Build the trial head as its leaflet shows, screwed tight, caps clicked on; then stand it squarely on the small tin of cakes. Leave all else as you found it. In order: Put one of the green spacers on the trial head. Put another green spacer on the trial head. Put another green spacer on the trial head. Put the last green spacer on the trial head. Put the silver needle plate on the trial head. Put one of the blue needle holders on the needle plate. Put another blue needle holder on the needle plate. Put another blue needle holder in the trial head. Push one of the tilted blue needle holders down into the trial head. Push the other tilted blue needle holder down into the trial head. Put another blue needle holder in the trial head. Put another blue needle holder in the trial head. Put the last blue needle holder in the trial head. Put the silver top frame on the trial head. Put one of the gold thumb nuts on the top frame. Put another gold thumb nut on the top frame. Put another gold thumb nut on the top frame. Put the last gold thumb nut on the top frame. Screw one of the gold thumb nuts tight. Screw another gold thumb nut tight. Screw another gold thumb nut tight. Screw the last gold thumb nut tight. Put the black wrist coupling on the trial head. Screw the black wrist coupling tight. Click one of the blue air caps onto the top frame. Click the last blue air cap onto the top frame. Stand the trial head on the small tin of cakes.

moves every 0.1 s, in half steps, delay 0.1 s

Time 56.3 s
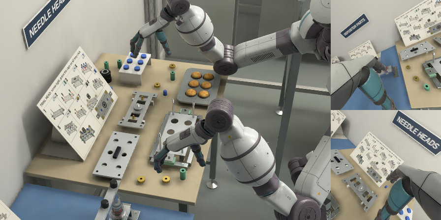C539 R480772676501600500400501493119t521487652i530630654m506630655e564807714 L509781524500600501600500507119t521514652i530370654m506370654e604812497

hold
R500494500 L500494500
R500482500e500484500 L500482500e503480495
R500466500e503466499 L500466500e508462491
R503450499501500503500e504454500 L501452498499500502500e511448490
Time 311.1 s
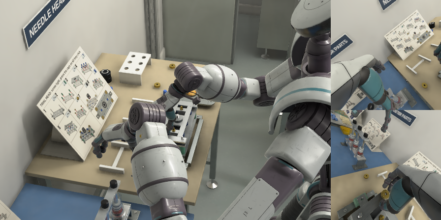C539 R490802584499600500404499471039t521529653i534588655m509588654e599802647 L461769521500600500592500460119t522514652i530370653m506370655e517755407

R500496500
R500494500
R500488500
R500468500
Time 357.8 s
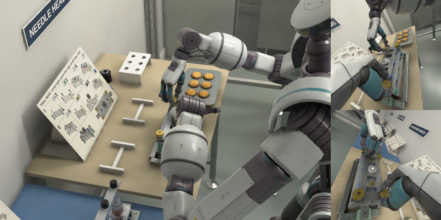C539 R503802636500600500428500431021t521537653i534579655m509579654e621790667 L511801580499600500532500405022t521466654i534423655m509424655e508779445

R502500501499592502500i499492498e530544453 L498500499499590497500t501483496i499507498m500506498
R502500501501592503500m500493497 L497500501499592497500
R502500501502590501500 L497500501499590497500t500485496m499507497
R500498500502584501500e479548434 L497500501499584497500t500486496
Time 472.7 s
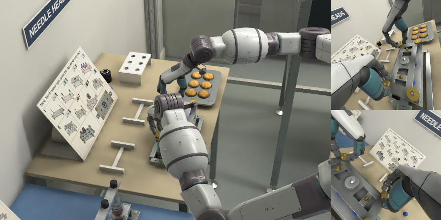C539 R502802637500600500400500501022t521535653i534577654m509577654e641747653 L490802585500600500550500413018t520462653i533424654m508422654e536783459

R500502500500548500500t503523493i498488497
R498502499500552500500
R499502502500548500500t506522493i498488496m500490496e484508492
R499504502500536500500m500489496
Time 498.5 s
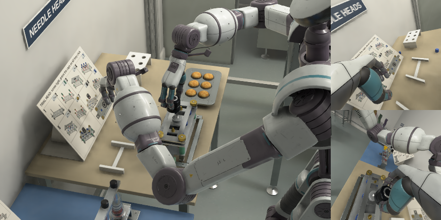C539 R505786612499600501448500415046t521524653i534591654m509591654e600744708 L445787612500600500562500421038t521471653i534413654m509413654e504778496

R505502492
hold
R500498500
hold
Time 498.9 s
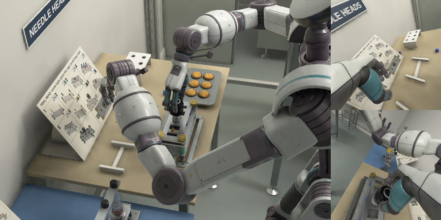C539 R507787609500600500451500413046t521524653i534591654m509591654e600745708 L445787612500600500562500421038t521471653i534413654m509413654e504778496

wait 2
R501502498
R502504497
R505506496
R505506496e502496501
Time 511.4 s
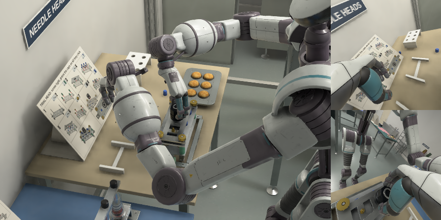C539 R507793608500600499534499406055t521520653i533596655m509595655e582752698 L445787612500600500562500421038t521471653i534413654m509413654e504778496

R502500501501532498500t500497500i500489500m500489500
R501500498500552500500t501500500i500499500m500499500
R502500501499568502500t502508499i500497499m500497499
R502500504499582502500t502517497i499496498m500496497
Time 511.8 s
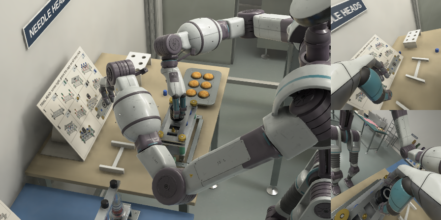C539 R507793608501600500513500401049t521519654i534588655m509589655e587751700 L445787612500600500562500421038t521471653i534413654m509413654e504777496

R502498504497586501500t502519497i499494498m500494497
R502498501496582502500t502516497i499493498m499492497e562486526
R503496499498580503500t503517497i499490498m499489497
R503496499499580502500
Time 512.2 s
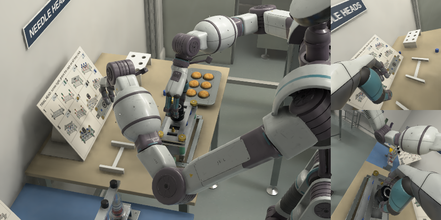C539 R507793608501600500447501415046t521524653i534590654m509591654e600749706 L445787612500600500562500421038t521471653i534413654m509413654e504778496

R503496499499580502500
R503496499498580503500
R503496499498584503500
R503496499499582502500
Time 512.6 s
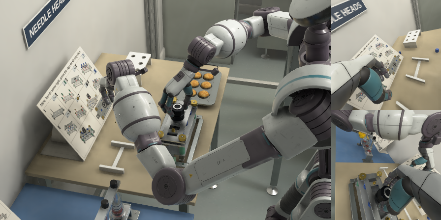C539 R508794608501600499409501460046t521524653i534590654m509590654e605752706 L445787612500600500562500421038t521471653i534413654m509413654e504778496

R503496499502572501500
R503496499502558501500
R503496499502542501500
R503496499502524501500
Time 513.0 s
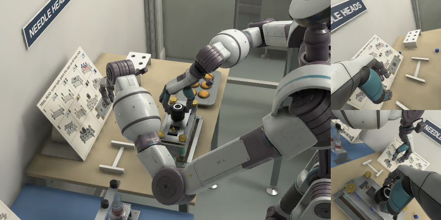C539 R508794608500600499400500508046t522524653i534590654m509590654e600763700 L445787612500600500562500421038t521471653i534413654m509413654e504778496

R503496499500510500500
hold
R500496500
hold
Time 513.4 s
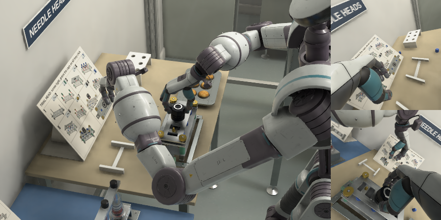C539 R508793608500600499401500515046t522524653i534590654m509590654e598765698 L445787612500600500562500421038t521471653i534413654m509413654e504778496

R501496498503498499500t500510499i499494499m500494499
R503494499502488501500t500502500i500499500m500499500e503484509
R503494499500476500500t500499500i500501500m500501500
R503494499500458500500
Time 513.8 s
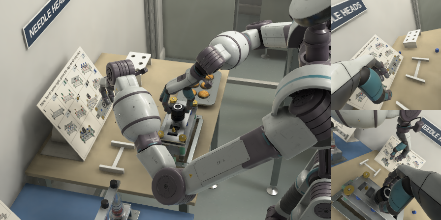C539 R508793608500600500400500509048t522523653i534591655m509591655e598764698 L445787612500600500562500421038t521471653i534413654m509413654e504778496

R501494498500440500500t500499500i500501500
R500498500500426500500m500500499
R500498500500418500500t500496500i500503500m500503499
R500500500498416499500t500493500i500508500m500508500
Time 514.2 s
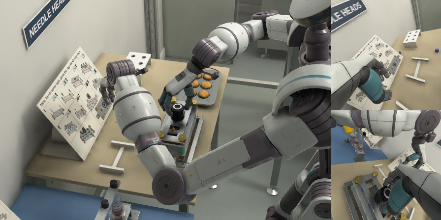C539 R508793608500600501405501470051t522522653i534593655m508593655e604756704 L445787612500600500562500421038t521471653i534413654m509413654e504778496

R499500502498420499500i500509500m501509500
R498500503498422499500i500505500m501506500
R499500502498420499500m500501500
R497500501498420499500m500499500
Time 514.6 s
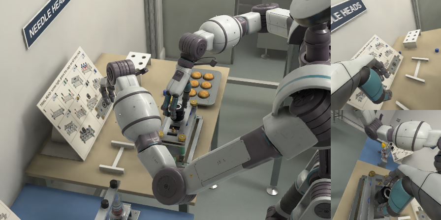C539 R508792608500600501445501417066t522515653i534601655m509603654e603748707 L445787612500600500562500421038t521471653i534413654m509413654e504778496

R497502501499418497500
R498502499499414497500
R498502499499420497500
R498502499501432498500t500501500i500499500m500499500
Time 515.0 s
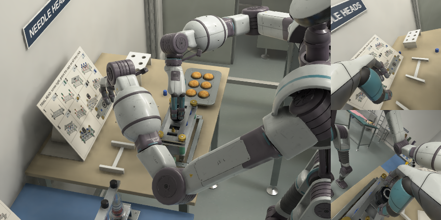C539 R508792608499600499504499400066t522515653i534601655m509602655e592749703 L445787612500600500562500421038t521471653i534413654m509413654e504778496

R498502499501450498500t500505500i500495500m500495500
R500502500501468498500t500508500i500492500m500492500e465496484
R502502501503492499500t500510500i500490500m500490500
R500500500501512498500t500511500i500490500m500489500
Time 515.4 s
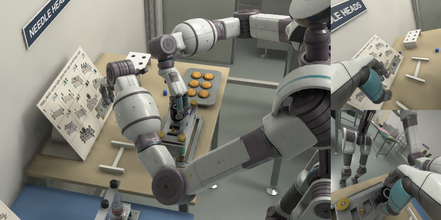C539 R507793608500600499535499406055t522520653i534595655m509595655e582750699 L445787612500600500562500421038t521471653i534413654m509413654e504778496

R501500498501532498500t500498500i500489500m500489500
R501500498500550500500t501501500i500499500m500499500
R502500501500568500500t501509499i499498499m500498499
R502500504497582501500t502518497i499496498m500497497
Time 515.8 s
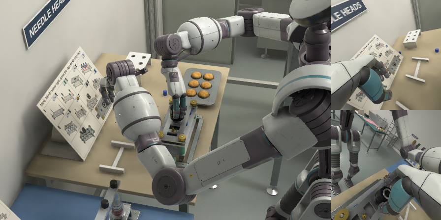C539 R507793608500600500507500400049t521519654i534589655m509589655e586750701 L445787612500600500562500421038t521471653i534413654m509413654e504778496

R503500502497586501500t502519496i499493498m500494497e573484531
R504498500499584502500t503517497
R504498498498580503500t503517498i499490499m499490498
R504498498498578503500
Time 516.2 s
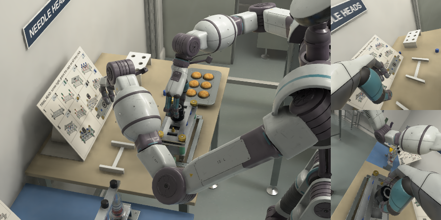C539 R508793608501600501447501415047t520524653i534590654m509591654e600747707 L445787612500600500562500421038t521471653i534413654m509413654e504777496

R503496499499580502500
R503498499499582502500
R503498499499584502500
R503498499499582502500
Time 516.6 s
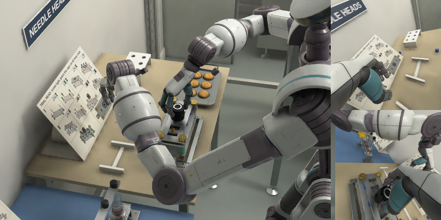C539 R508793608501600500412501453046t520524653i534590655m508590655e605751707 L445787612500600500562500421038t521471653i534413654m509413654e504777496

R503498499501572503500
R504498498502558501500e462538471
R501498498502540501500
R501498498503520499500t502510499i499494499m500494499
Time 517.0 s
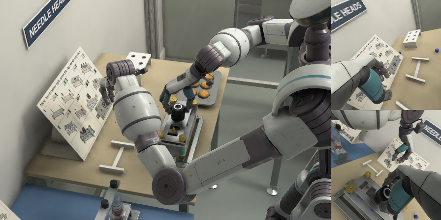C539 R508793608500600499400500508046t521524654i534590655m508590655e600760701 L445787612500600500562500421038t521471653i534413654m509413654e504777496

R503496499501500498500t501502500i500499500m500499500
R501496498501480498500t500499500i500501500m500501500
R501496498502458501500
R501496498502440501500t500499500i500501500m500501500
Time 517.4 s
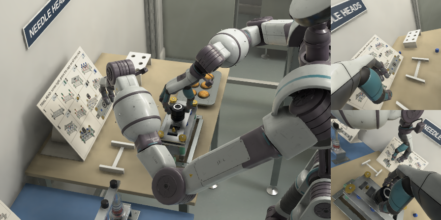C539 R508793608500600500400500502049t521522654i535592655m508592655e599761700 L445787612500600500562500421038t521471653i534413654m509413654e504777496

R502496501500426500500t500499500
R502498501500418500500t500496500i500504500m500503500
R499500502500416500500t500494500i499509499m501506499
R499500502498420499500t500493500i499510499m501510499
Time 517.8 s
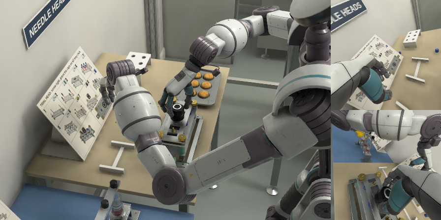C539 R508793608500600501414501449055t521520654i535595655m508595655e604751706 L445787612500600500562500421038t521471653i534413654m509413654e504777496

R498500503498422499500i499506499m501506499
R497500501498420499500i500501500m500502500
R497500501498420499500t501500499
R497502501499418497500m500499500
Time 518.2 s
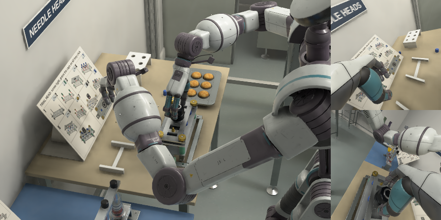C539 R508792608499600500458500409068t521514654i534602655m509602654e601746707 L445787612500600500562500421038t521471653i534413654m509413654e504778496

R498502499499414497500m500499500
R498502499501420498500
R498502499501432498500t500501500i500499500m500499500
R500502500502450497500t500505501i500495500m500496500e449498476
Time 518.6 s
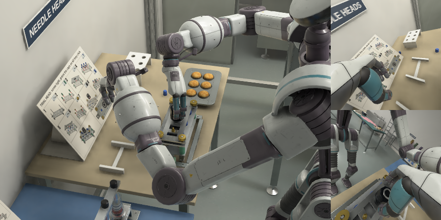C539 R507793608499600499510499401066t522515653i534601655m509602655e588749702 L445787612500600500562500421038t521471653i534413654m509413654e504778496

R500502500502468497500t500508501i500492500m500492500
R500500500501492498500t500510500i500490500m500490500
R503504499501512498500t500511500i500490500m500489500
R502502501501532498500t500498500i500489500m500489500
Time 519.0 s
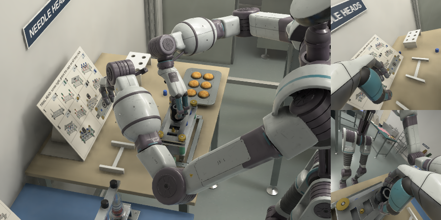C539 R507793608500600499534499406053t522520654i534594655m509594655e581748699 L445787612500600500562500421038t521471653i534413654m509413654e504777496

R503500499500550500500t501499500i500499500m500499500
R503500499500570500500t502506499i499498499m500499499
R501500503499584502500t502515498i499497499m500497498e573486535
R501498503496586502500t502520497i499494499m500493498
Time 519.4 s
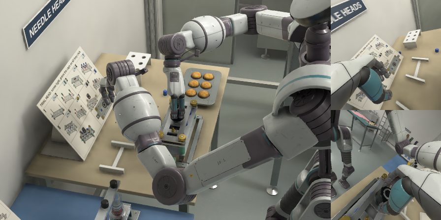C539 R507793608501600501491501400048t521521654i534589655m509590655e590748703 L445787612500600500562500421038t521471653i534413654m509413654e504777496

R502496501496584502500t502517497i499493499
R503496499499582502500t502518497i499490498m499490497e557520508
R503496499499582502500t502517497m499489497
R503496499498582503500
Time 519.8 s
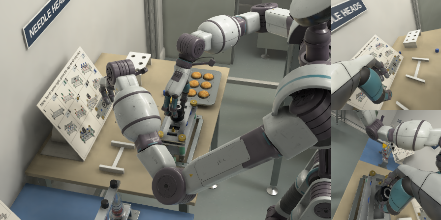C539 R508793608502600500435501424046t521524653i534589655m509590655e602748707 L445787612500600500562500421038t521471653i534413654m509413654e504777496

R503496499498582503500
R504496500499584502500
R503496499500582500500
R503496499502572501500
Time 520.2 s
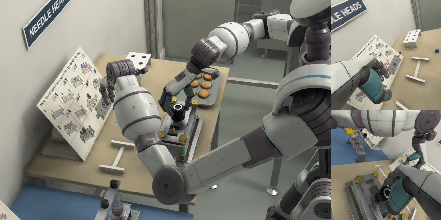C539 R508793608501600499405501469046t521524653i534589655m509590655e605755705 L445787612500600500562500421038t521471653i534413654m509413654e504777496

R503496499502556501500
R503496499502538501500
R503496499502524501500
hold
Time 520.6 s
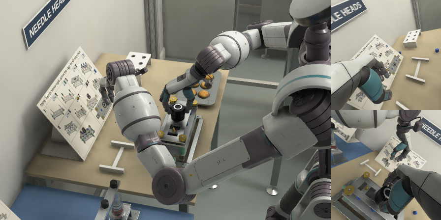C539 R508793608500600499401500512046t521523653i534589655m509590655e599764698 L445787612500600500562500421038t521471653i534413654m509413654e504777496

hold
R502496501501500498500
hold
Rt500517497
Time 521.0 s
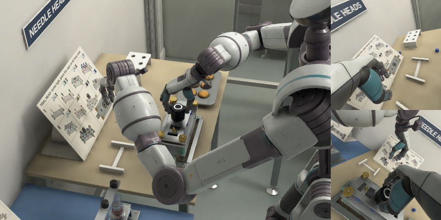C539 R508793608500600500401500515046t522523653i534589655m509590655e598765697 L445787612500600500562500421038t521471653i534413654m509413654e504777496

R503496499500496500500t500509499i499495499m500494499
R503494499500488500500t500501500i500499500m500499500
R503494499500474500500t500499500i500501500m500501500
R502494501500456500500
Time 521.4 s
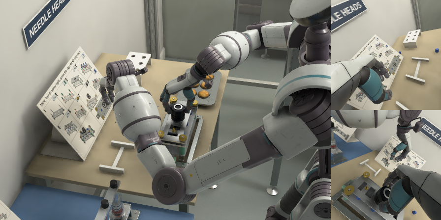C539 R508793608500600500400500508048t522522654i534590655m509591655e599764698 L445787612500600500562500421038t521471653i534413654m509413654e504777496

R502496501500440500500t500499500i500501500m500501500
R500496500500424500500
R500498500500416500500t500496500i500503500m500504500
R499498502498418499500t500493500i500509500m500508499
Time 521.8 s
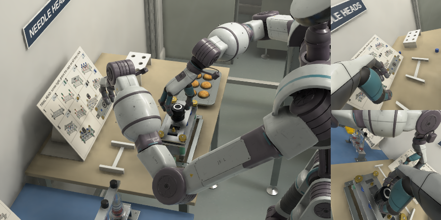C539 R508793608500600501408501461052t522521654i534593655m508594656e604756704 L445787612500600500562500421038t521471653i534413654m509413654e504777496

R499500502498420499500t500493500i499511499m501510498
R497498501498422499500t500496500i500506500m501507499
R497500501498422499500i500501500m500501500
R497500501498420499500
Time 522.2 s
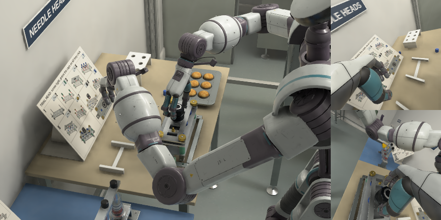C539 R508793608500600501446501416068t522514654i534603655m509604654e603749707 L445787612500600500562500421038t521471653i534413654m509413654e504777496

R497500501498416499500
R497500501499414497500m500499500
R498502499501422498500t500501500
R498502499501434498500t500502500i500499500m500499500
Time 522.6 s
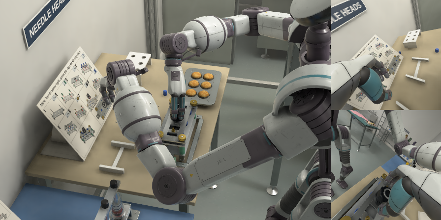C539 R508793608499600499505499400067t522514654i534602655m509601654e592750703 L445787612500600500562500421038t521471653i534413654m509413654e504777496

R498502499502452497500t500505500i500495500m500495500
R500500500502470497500t500508500i500492500m500492500e465496487
R500500500503494499500t500510500i500490500m500490500
R500500500500514500500t500511500i500489500m500490500
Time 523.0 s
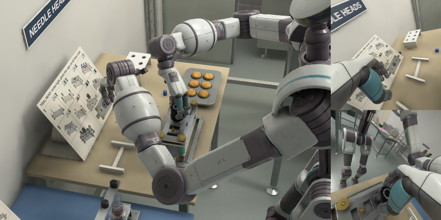C539 R507793608500600499535499406055t522520654i534595655m509595654e582751698 L445787612500600500562500421038t521471653i534413654m509413654e504777496

R502500501500534500500t500498500i500489500m500489500
R503500499500552500500t500500499i500498500m500499500
R503500499500570500500t501507499i499497499m500498499
R501500503497584501500t502516498i499496498m500497498e574486533
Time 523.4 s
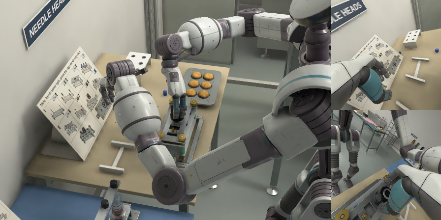C539 R508793608500600500505500400049t520519653i534588655m509589655e587750701 L445787612500600500562500421038t521471653i534413654m509413654e504778496

R503498502497586501500t503520497i499493498m500494498
R504498500497582501500t503518497m500493498
R503498499498580503500t503517497i499490498m500490497
R503498499498580503500
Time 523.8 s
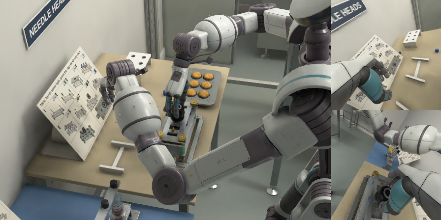C539 R508793608502600500452501412046t520523653i534589655m509591655e600748707 L445787612500600500562500421038t521471653i534413654m509413654e504778496

R503496499499578502500
R506496499499580502500
R503498499499584502500
R503496499499582502500
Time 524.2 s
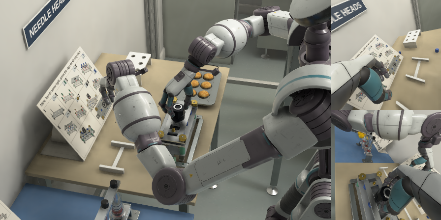C539 R508793608501600499408501461046t521524653i535589655m509591654e605752707 L445787612500600500562500421038t521471653i534413654m509413654e504778496

R503496499500572500500
R503496499502558501500e462536471
R503496499502540501500
Rt501509499i499494499m500494499
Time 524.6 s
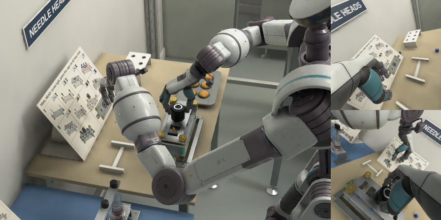C539 R508793608500600499400500509046t521523653i535589655m509590654e600761701 L445787612500600500562500421038t521471653i534413654m509413654e504778496

R503496499503496499500t500501500i500499500m500499500
R501494498503476499500t500499500i500501500m500501500
R500494500501456498500
R500496500500440500500t500499500i500501500m500501500
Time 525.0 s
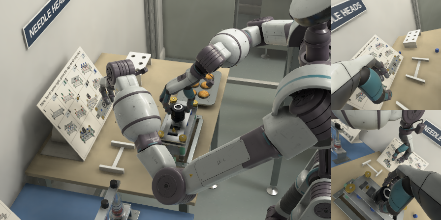C539 R508793608500600500400500500050t521522653i535591655m509592655e599761700 L445787612500600500562500421038t521471653i534413654m509413654e504777496

R500498500500426500500
R502500501500418500500t500496500i500504500m500503500
R501498503500416500500t500493500i499510499m500507499
R499498502498418499500i499511500m500509499
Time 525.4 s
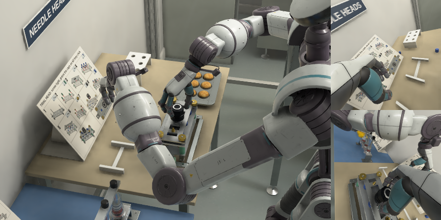C539 R508793608500600501415501447055t521519653i535594655m509596655e605752706 L445787612500600500562500421038t521471653i534413654m509413654e504778496

R497498501498420499500i499506500
R497500501498422499500i499501500m500502500
R497502501498422499500m500499500
R497502501499416497500i500499500m500498500
